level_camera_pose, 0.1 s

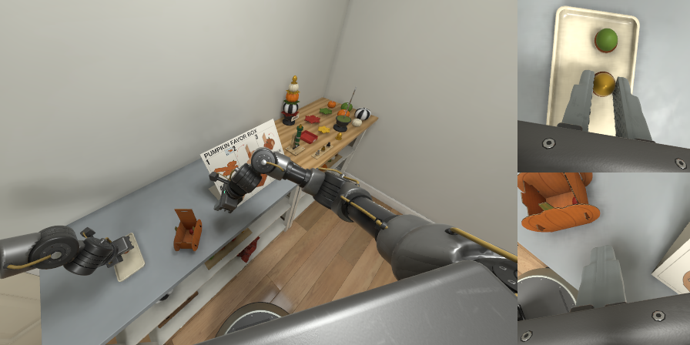R -159 576 362, -59 81 0, 1 0 100, 0. L -512 674 238, -27 88 39, 81 0 58, 20. Base. Camera 718, 0 73 69, 100 0 0
R460644341441581500501500600000 L372668309473588539581500558020 B500500500

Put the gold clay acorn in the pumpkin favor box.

R460644340441581500501500600000 L377659310476589539585500552011
